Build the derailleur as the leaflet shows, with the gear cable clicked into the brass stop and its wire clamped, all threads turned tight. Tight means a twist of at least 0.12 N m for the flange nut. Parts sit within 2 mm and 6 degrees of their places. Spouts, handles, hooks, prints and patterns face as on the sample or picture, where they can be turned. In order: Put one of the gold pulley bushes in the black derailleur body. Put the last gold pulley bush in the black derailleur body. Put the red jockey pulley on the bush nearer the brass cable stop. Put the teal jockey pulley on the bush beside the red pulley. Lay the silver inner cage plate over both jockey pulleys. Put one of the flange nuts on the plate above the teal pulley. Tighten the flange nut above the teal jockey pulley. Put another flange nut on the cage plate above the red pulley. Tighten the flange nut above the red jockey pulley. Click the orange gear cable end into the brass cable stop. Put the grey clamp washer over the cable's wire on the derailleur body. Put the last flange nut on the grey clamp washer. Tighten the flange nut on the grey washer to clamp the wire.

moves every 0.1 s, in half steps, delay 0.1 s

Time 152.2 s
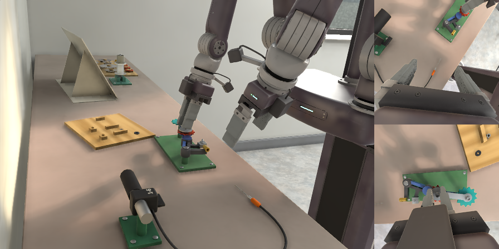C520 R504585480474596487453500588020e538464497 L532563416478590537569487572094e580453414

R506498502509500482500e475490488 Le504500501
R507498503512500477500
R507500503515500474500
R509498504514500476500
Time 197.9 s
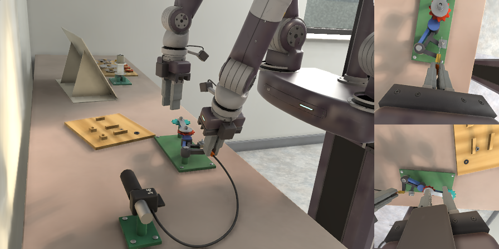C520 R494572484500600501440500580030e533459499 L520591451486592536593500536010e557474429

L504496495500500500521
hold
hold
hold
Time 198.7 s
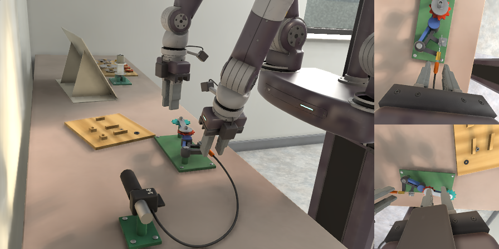C520 R492573485500600501443500582023e530460500 L520588449486592536593500537031e560471428

R430530556499546502500 L543440437500480500500
R423538562500552500500 L550442423500474500500
R425544563500550500500 L553446416500472500500
R438548553501538503500 L556452415501468498500
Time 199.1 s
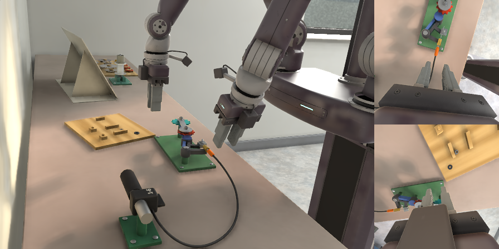C520 R478580496501600500472501596023e518469506 L529576435480592534586500550031e574460421

R454550540501524503500 L557456413499466497500
R474538522501512503500 L552462420499466497500
R490522509 L545470432498470499500
R499510504 L531480454498478499500
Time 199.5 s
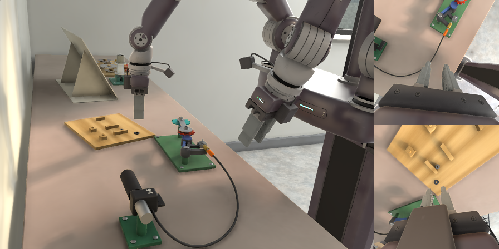C520 R469589503501600500487500599023e512477508 L539567418472592529572500569031e587453417

R500504500 L519490475499488497500
R500502500 L508496490
hold
hold
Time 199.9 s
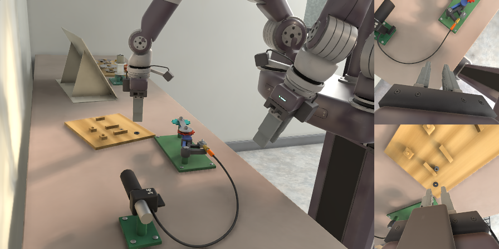C520 R469590503500600500487500599023e511478508 L542565413471592526567500574031e589451417

hold
hold
R503520497
R502540494
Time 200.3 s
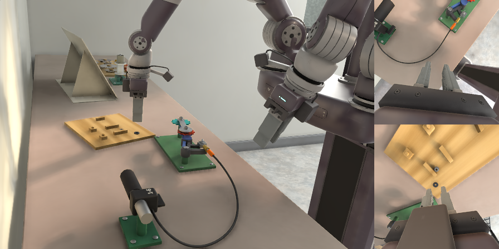C520 R469590503500600500487500599023e511479508 L542565413471592526567500574031e589451417

R501546496
R501538498
R502524501
R502512501
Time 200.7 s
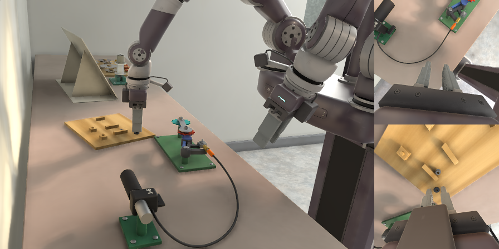C520 R469600503501600500487500599023e508485507 L542565413471592526567500574031e589451417

R502506501
hold
hold
R502498501500500500477
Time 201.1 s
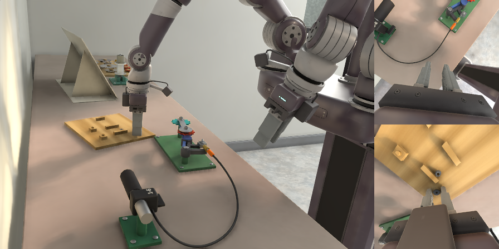C520 R469601503500600500487500599023e507486507 L542565413471592526567500574031e589451417

hold
hold
hold
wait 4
R503480499
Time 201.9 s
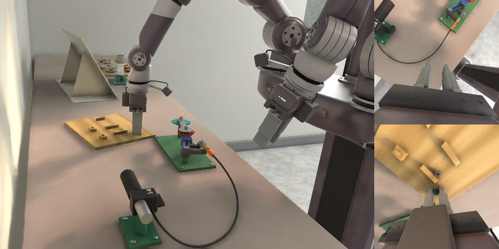C520 R469601503500600500487500599015e507486507 L542565413471592526567500574031e589451417

R509460495500498500500
R525436482500494500500
R542422470500490500500
R563424456500484500500
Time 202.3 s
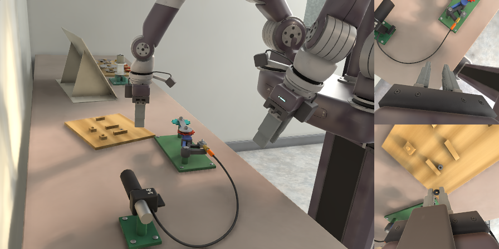C520 R473589499499600500483500599015e514475505 L542565413471592526567500574031e589451417

R576440446501480498500
R585456439501476498500
R588470436499472497500
R589482435499470497500
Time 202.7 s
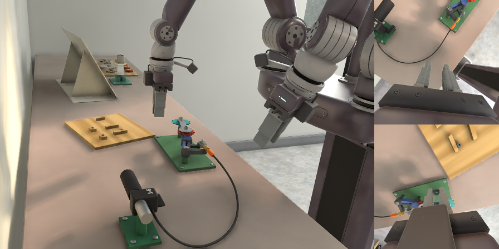C520 R489579487499600501467499594015e526464499 L542565413471592526567500574031e588451417

R592488433499468497500
R591498435499466497500
R590506437499464497500
R581516444498466499500
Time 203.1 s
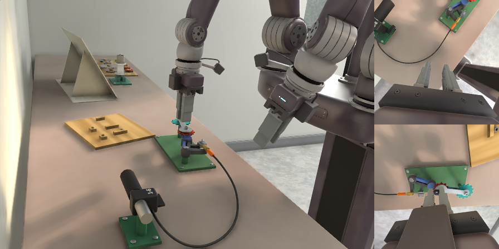C520 R507579473500600501445499584015e536461491 L542565413471592526567500574031e589451417

R566524453498472499500
R542524472499482497500
R520518489
R507510499
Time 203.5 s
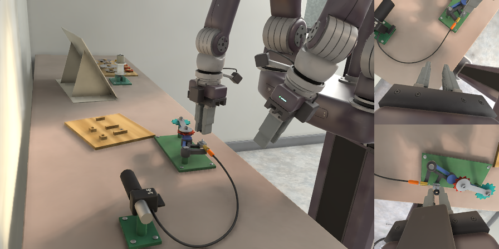C520 R516583467500600501434500575015e539463486 L543565413471592526567500574031e589451417

R502506501
hold
hold
hold
hold
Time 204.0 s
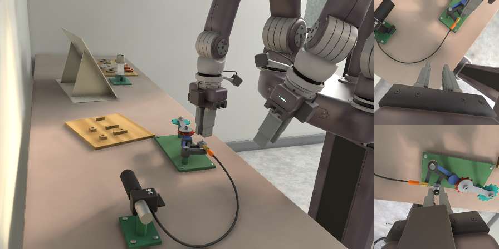C520 R517584467500600500434500575015e539464485 L542565413471592526567500574031e589451417

hold
R499506502
R499512502
R499514502
R499510502
R502510501
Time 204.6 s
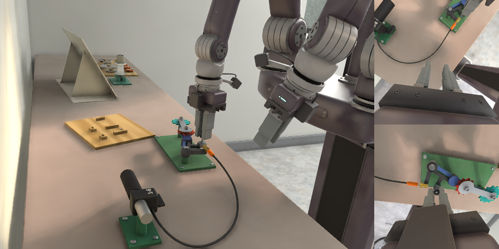C520 R516587467501600500434500575015e537466484 L542565413471592526567500574031e589451417

R502508501
hold
R501500503
hold
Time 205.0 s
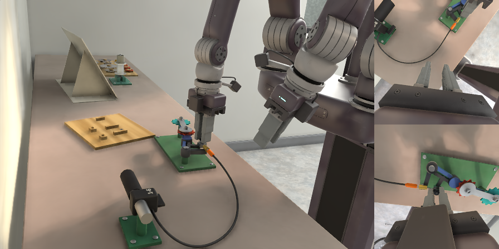C520 R516588467500600500434500575015e536466484 L542565413471592526567500574031e589451417

hold
R502500501
R502504501
R502506501
R500506500
hold
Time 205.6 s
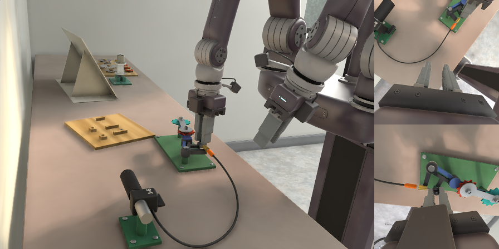C520 R516589467501600500434500575015e536467483 L542565413471592526567500574031e589451417

hold
hold
R502500501499500502510
hold
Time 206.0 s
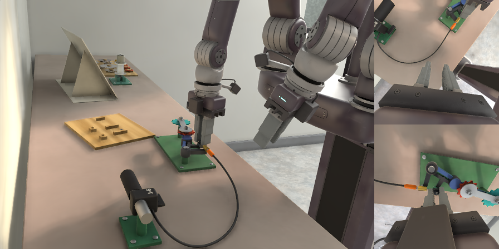C520 R516590467500600500434500575017e536468483 L542565413471592526567500574031e589451417

hold
hold
R499490502
R496472505
R481454514500512500495
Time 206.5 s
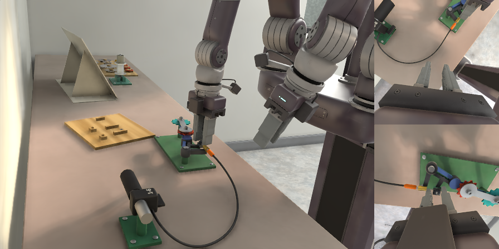C520 R516588467500600500434500575025e537466484 L542565413471592526567500574031e589451417

R458440530500528500500
R433442544500548500500
R420456554501566498500
R412474557501580498500
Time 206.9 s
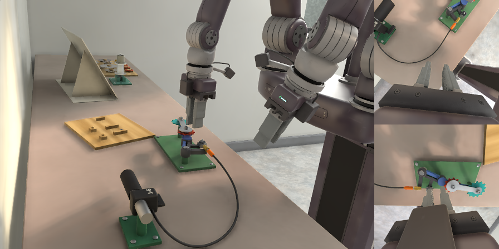C520 R506577473500600500455500589020e535460493 L543565413471592526567500574031e589451417

R410486558500584500500
R409496560502584501500
R409504560502584501500
R409510560502584501500
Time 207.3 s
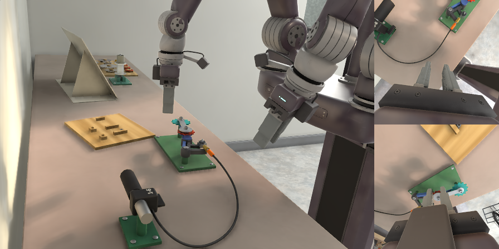C520 R487575485501600500513500599020e526464500 L542565413471592526567500574031e589451417

R409516560501580503500
R409522560501572503500
R411528559501562503500
R420536554501548503500
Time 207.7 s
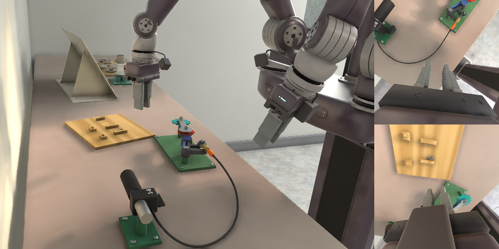C520 R468579498501600500563500578020e514473506 L542565413471592526567500574031e589451417

R432544546501530503500
R455542531499516502500
R479528515
R493516506
